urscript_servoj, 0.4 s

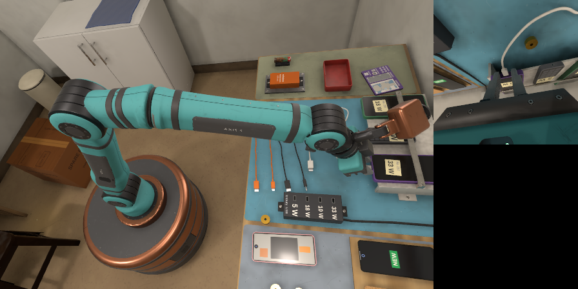R joints 11 19 87 -1 40 2, 951 -171 890, 54 -12 -83, 22 98 1, 24. Camera 690 -445 1568, -17 52 -84, 97 -7 -24
servoj([0.1865, 0.3368, 1.5103, -0.0193, 0.7002, 0.0432])
rq_move(200)

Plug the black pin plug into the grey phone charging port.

servoj([0.1842, 0.3207, 1.5149, -0.0347, 0.7135, 0.0715])
